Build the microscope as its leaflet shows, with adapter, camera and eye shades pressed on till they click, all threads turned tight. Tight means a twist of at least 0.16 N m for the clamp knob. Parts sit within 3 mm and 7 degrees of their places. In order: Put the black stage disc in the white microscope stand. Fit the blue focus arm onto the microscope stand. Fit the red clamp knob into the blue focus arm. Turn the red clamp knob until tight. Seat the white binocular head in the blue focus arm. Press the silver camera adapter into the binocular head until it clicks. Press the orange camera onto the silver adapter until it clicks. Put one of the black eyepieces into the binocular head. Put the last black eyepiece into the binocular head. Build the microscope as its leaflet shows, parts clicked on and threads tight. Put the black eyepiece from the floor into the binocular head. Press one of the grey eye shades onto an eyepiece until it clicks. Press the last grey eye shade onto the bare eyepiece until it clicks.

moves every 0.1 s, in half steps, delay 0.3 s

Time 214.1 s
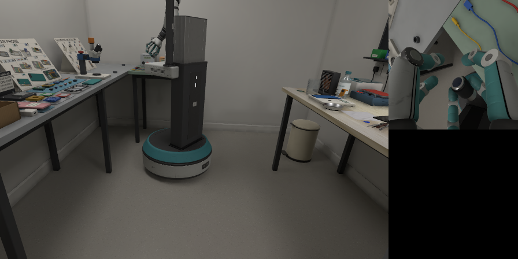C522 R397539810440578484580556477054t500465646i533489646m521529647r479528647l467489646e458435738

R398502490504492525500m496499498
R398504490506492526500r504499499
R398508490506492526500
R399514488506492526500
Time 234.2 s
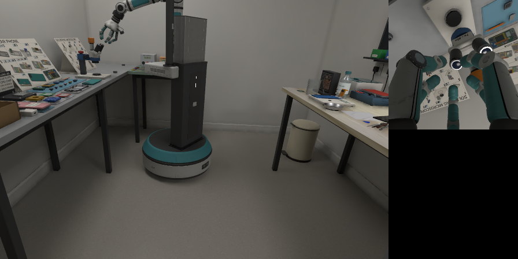C522 R338512711449586499416450481046t500469647i529491647m518525647r482525647l471490646e468433718

R494542600505494476500
R492554593504494478500
R489564583504494478500
R487574572504494478500
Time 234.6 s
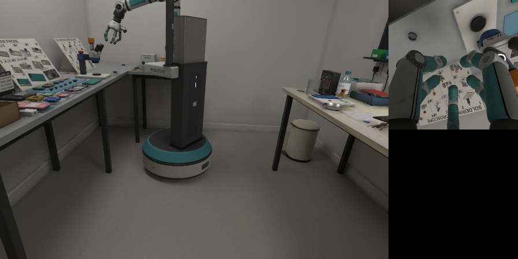C522 R339515732464593498410464476046t500469647i529491647m518525647r482525647l471490646e459433718

R484582565504494478500
R484586560503494480500
R483586557501494481500
R486584549501494481500
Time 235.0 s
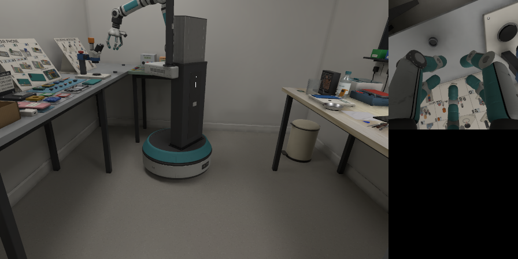C522 R336530750481598499406481471046t500469647i529491647m518525647r482525647l471490646e442436724

R489582539501496486500
R493566522502498494500
R500544507
R503518500
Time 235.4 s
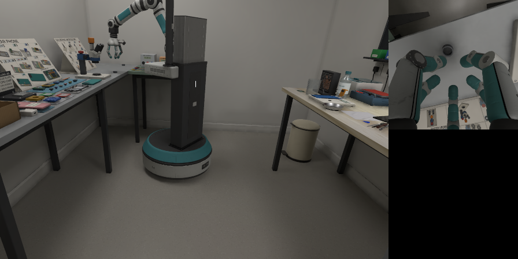C522 R333549763497600499406497466046t500469647i529491647m518525647r482525647l471490646e423444732

R503504500500500500500
hold
hold
R503518500
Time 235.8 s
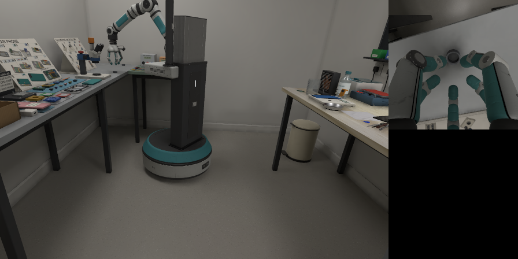C522 R332560766500600500406500465046t500469647i529491647m518525647r482525647l471490646e416448735

R503540500
R503560500
R503566500
R503556500
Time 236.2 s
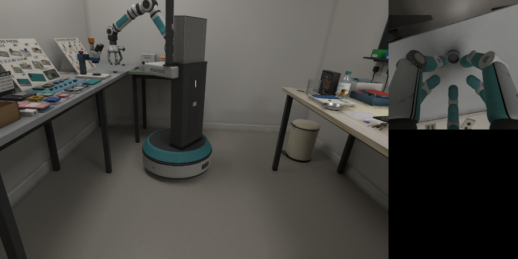C522 R332562766500600500406500465046t500469647i529491647m518525647r482525647l471490646e416449735

R500538500
R503518500
R503502500
hold
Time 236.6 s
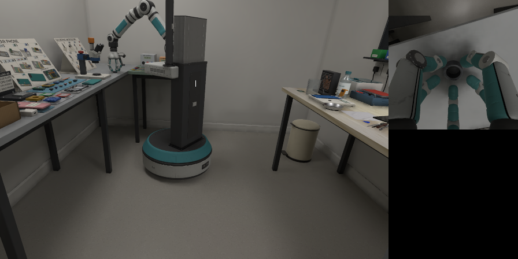C522 R332575765500600500406500465046t500469647i529491647m518525647r482525647l471490646e410453737

hold
Rt500502500i498500500m499498500r501498500l501501500
Rt500505500i495501500m497496500r503496500l504502500
Rt500505500m497496500r503496500l504502500
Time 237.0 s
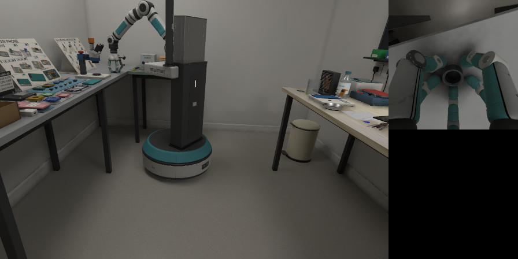C522 R332578765500600500406500465046t500469647i529491647m518525647r482525647l471490646e409454737

Rt500505500i495502500m497496500r503496500l505501500
Rt500505500i495502500m497496500r503495500l505501500
Rt500505500i495502500m497496500r503495500l505501500
Rt500503500i495502500m497495500r501499500l505502500
Rt500502499i498500499m499499499r502498498l501501499
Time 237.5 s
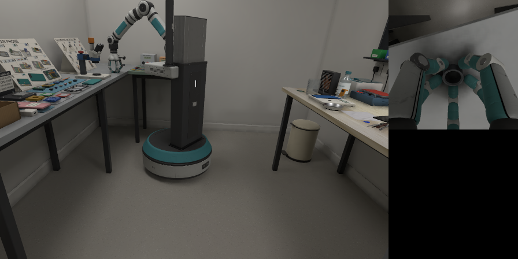C522 R332577765500600500406500465036t500475647i525492647m516521647r484521647l474492647e409454737

Rt500507496i491503495m494492495r507491494l508503495
Rt500513493i483505490m489485490r512483490l517505491
R502496501t500517490i477507486m486481486r515479486l522507487
R503480500t500517491i478507487r514480487l521507488
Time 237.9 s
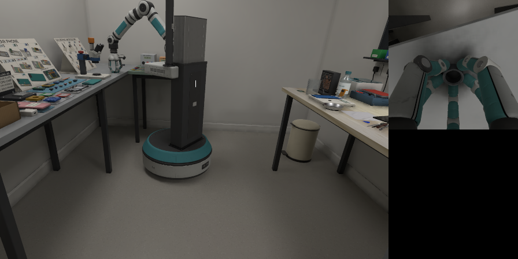C522 R332577765500600500406500465032t500477647i522493648m514519648r485520648l477493647e409454737

R504462498m487482487
R509440484501496506500t500516492m487482488
R514426468500494510500
R519418454501492513500
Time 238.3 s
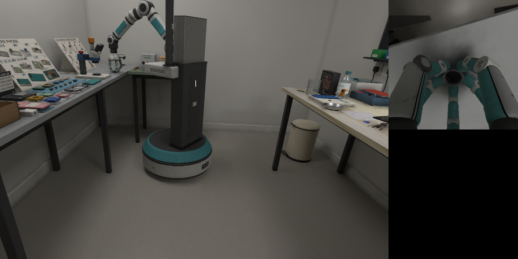C522 R332576765500600500406500465028t500479646i521494646m513518646r487519646l479493646e410454737

R521420448501490516500
R522420442501488518500
R524420441501488518500
R524422441501488518500
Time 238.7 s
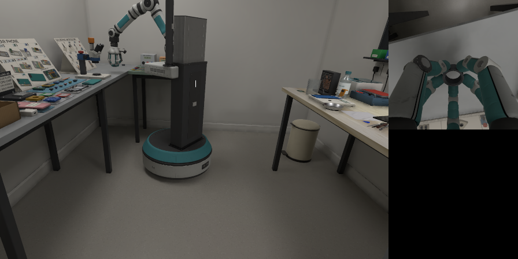C522 R334564760495600500408495462028t500479646i521494646m513518646r486519646l479493646e421445732

R522422439501488518500
R520424435501488518500
R518424434503488517500i478505487l520508488
R514426433503490517500
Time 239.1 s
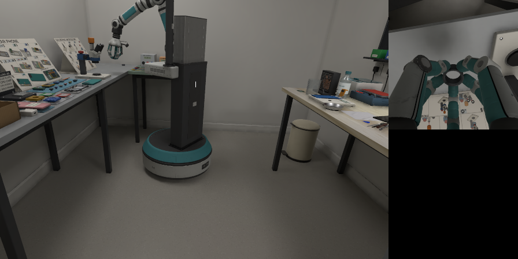C522 R338546748481598501413484454028t500479646i521494646m513518646r486519646l479493646e439436724

R508430431503490520500
R502434427503488520500
R494438424504488518500
R484450424504490518500
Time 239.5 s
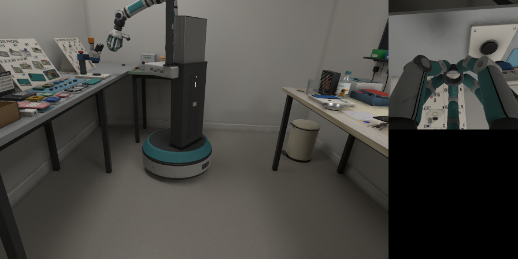C522 R341528731466594501421472446028t500479646i521494646m513518646r486519646l479493646e457433718

R476464431504490515500
R475488452502492511500
R479508475
R489510492500498503500
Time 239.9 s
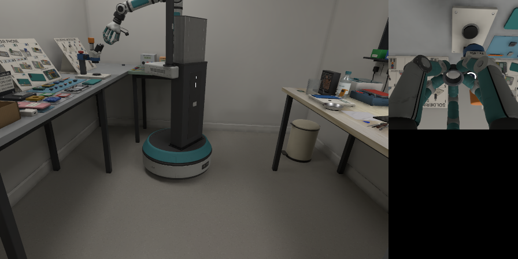C522 R339515715453588501430463438028t500479646i521494646m513518646r487519646l479493646e467433718

hold
hold
hold
hold
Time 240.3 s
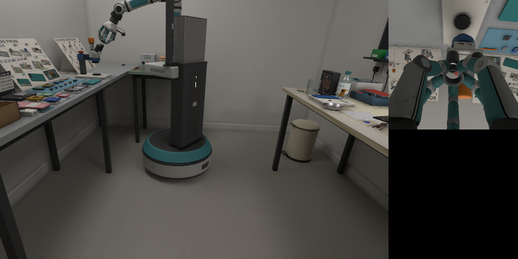C522 R335514707448586500435461435028t500479646i520494646m513518646r487519646l479493646e465433718

R500500503t500525484i468509477m480473477r520471477l530511478
R498504503t500532476i459512464m475466465r525464464l539514466
R498506503498500499500t500533476m475465464r525463464l540514465
R496508502i459511464m475465464
R496508502r525463463
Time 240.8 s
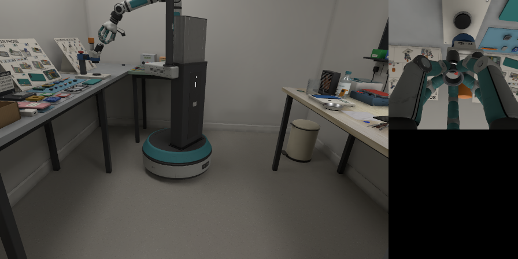C522 R335514708448586500435461435028t500479646i520494646m513517646r487518646l479493646e465433718

R496508502t500528482i464509472m478469472r522467471l535513473
R496508502t500524485i468507478m482473478r519471477l530512479
R497508500
R497508500
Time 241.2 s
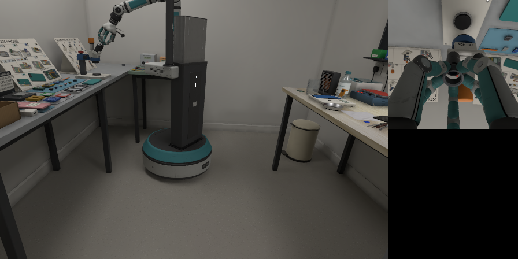C522 R334516708449586499435461435027t500480646i520495645m512518646r487518646l480493645e463433717

R496508499
R494512501t500526484i466508476m480471476r520469475l532513477
R492514501t500529481i463509471m478469471r522467470l535514472
R490518500t500531478i460510467m476466467r524464466l538515468
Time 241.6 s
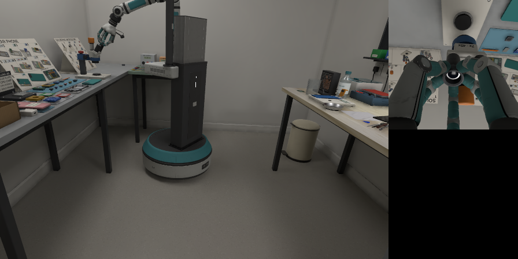C522 R332518708449586499435461435027t500479646i520494646m512518646r487519646l479493645e461433717

R487522501t500532477i459513464m475465464r526464463l540514465
R486526502
R484528501i459512464
R496502502500500500500
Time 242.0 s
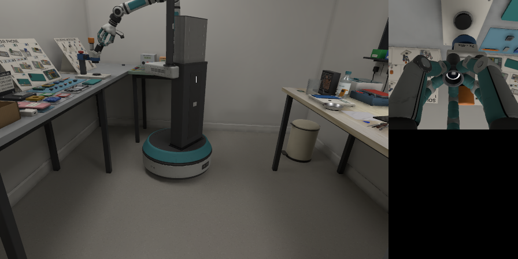C522 R332518708448585500435460435027t500479646i520494645m512517645r487518646l480493645e460433717

R497502500
hold
hold
hold
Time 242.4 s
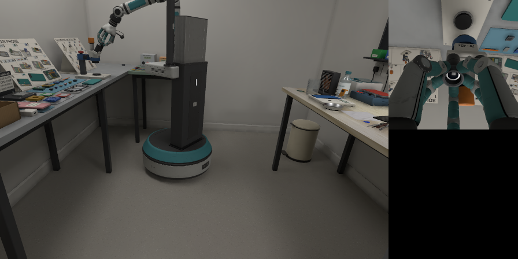C522 R332518708448585499435460435027t500479646i520495645m512517645r487518646l480493645e460433717

hold
R499500502
hold
hold
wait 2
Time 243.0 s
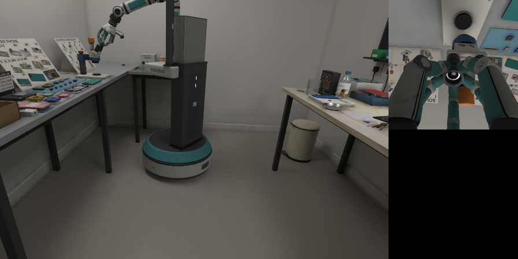C522 R332518708448585500435460435027t500479646i520495645m512517645r487518646l480492645e461433717

R502498501
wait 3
Rt500521487i472508481m483476481r518475481l527510482
Rt500504498i494502498m497495498r504495498l505502498
Rt500499500i500500501m500500501r501500500l500500501
Ri500500499m500500499r500500499l500500499
Rt500500499i500500499m500500499r500500499l500500499
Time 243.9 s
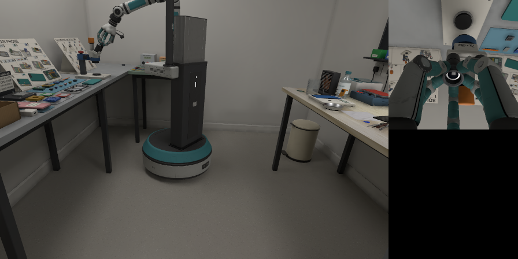C522 R332518708448585500435460435027t500479646i520495645m512517645r487518646l480492645e461433717

Rt500500499i500500499m500500499r500500499l500500499
Rt500497499i503499499m502502499r498502499l497499499
Rt500493500i507497500m504506500r496505500l493498500
Rt500493501i508497501m505506501r496506501l492498501
Ri505498501m503504501r498503501l495500501
R506494502l499500501
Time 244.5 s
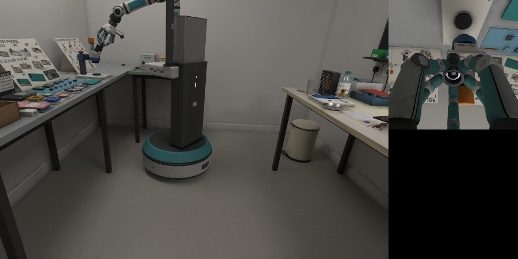C522 R332518708448585500435460435033t500476646i523494646m514520646r485521646l477491645e461433717

R513482502i500499500
R522466501
R532452501501500498500
R535454513501498496500
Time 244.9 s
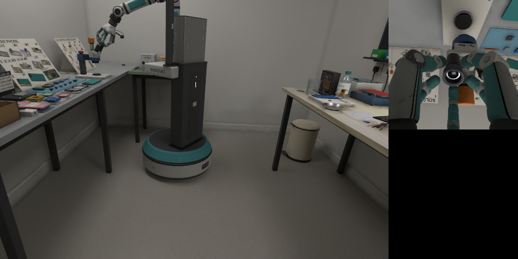C522 R332518708448585500435460435046t500469646i530491646m518525646r482525647l470490646e461433717

R531472542503492492500
R525494570505488486500
R518514590509486481500
R514528599510484480500
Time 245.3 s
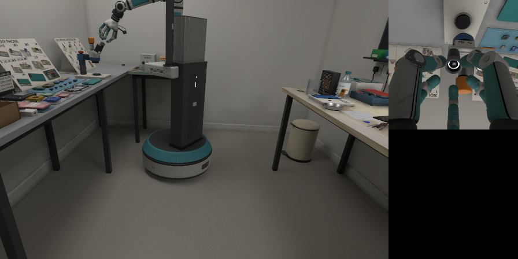C522 R338510709449586500435461435046t500469647i529491646m518525646r482525647l471490646e469433718

R513534601508482479500
R511534600507482480500
R511534600507482480500
R511534600507482480500
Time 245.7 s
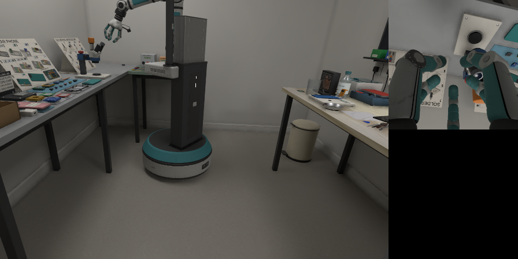C522 R343512727460592500439473426046t500469647i529490646m518525646r482525647l471490646e467433717

R513534601507482480500
R513534601505482479500
R511534600505482479500
R511534597504482481500
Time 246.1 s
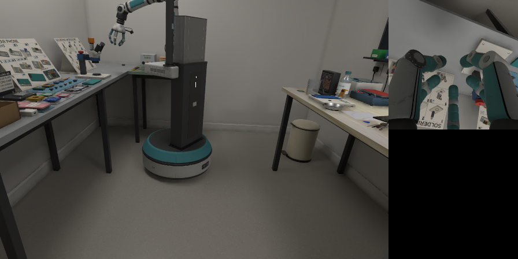C522 R345520749475597499447485417046t500469647i529490646m518525646r482525647l471490646e455433720

R512532593503482482500
R511526583502484484500
R508520560502488487500
R506512536502494494500
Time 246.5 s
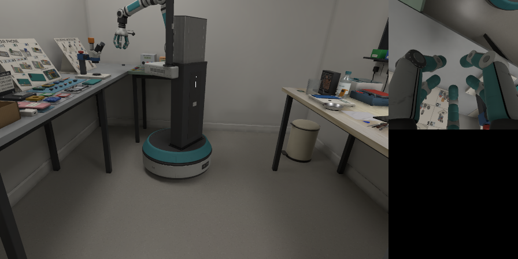C522 R347528771490599499458495410046t500469647i529490646m518525646r482525647l471490646e442436728

R505502516501498498500
hold
hold
hold
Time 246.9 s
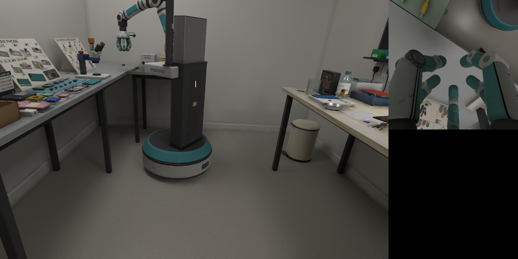C522 R349533784499600499466499406046t500469647i529490646m518525646r482525647l471490646e433440735

hold
hold
hold
R501498498
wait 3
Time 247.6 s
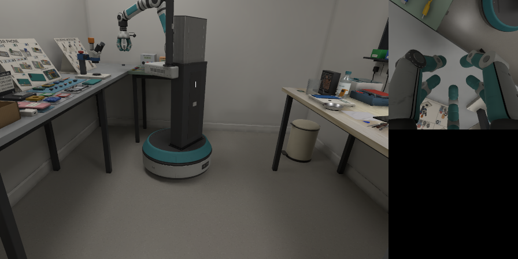C522 R349533785500600500466500406046t500469647i529490646m518525646r482525647l471490646e433440736

B502500500
B508500500
B517501500
B527502500
B536502500
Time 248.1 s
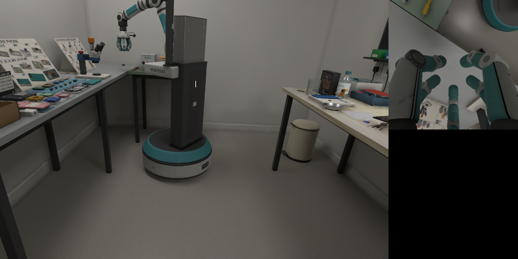C522 R349533785500600500466500406046t500469647i529490646m518525646r482525647l471490646e433440736

B543502500
B547503500
B549503500
B550503500
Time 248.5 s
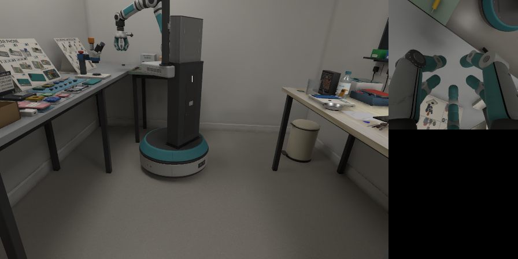C522 R342532789499600500466500406046t500469647i529490646m518525646r482525647l471490646e424440742

R504498501 B548502500
B544502500
B538502500
B530502499
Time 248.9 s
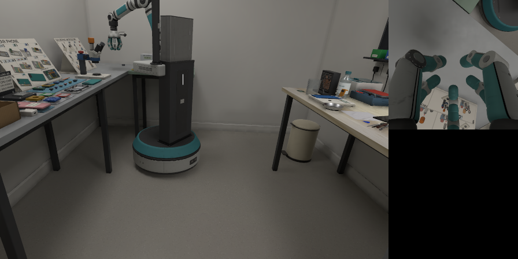C522 R324533801500600500466500406046t500469647i529490646m518525646r482525647l471490646e406440753

B521501499
B511500500
hold
hold
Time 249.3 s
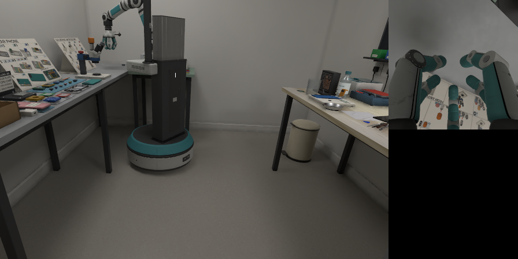C522 R309533811500600500466500406046t500469647i529490646m518525646r482525647l471490646e392440762

hold
hold
hold
hold
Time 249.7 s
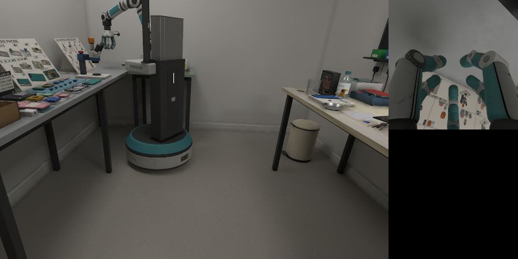C522 R306533814500600500466500406046t500469647i529490646m518525646r482525647l471490646e390440764

hold
R505502516
R507508538
R510516561
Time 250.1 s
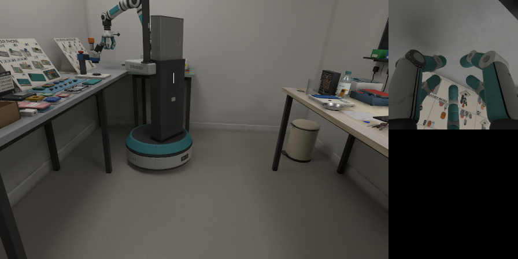C522 R305533814500600500466500406046t500469647i529490646m518525646r482525647l471490646e390440764

R511518580
R514522589
R515524595
R515524595
